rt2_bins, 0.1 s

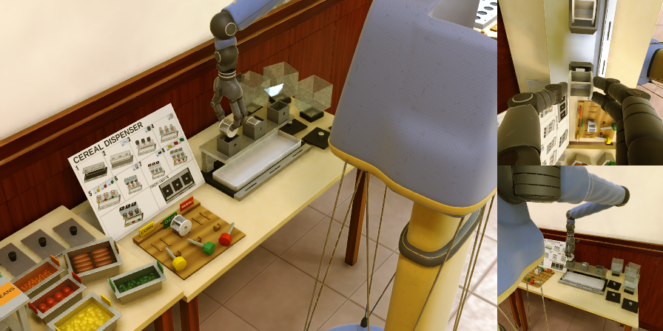R 707 -66 260, -1 -1 -100, -100 5 1, 38, tips 0 -30 176, 15 30 178, -15 30 178. Base. Camera -559 1402 1522, 50 -62 -60, -78 -63 1

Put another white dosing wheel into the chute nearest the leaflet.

0 127 128 128 128 128 128 216 128 128 128 128 128 128 128 128 128 128 128 128
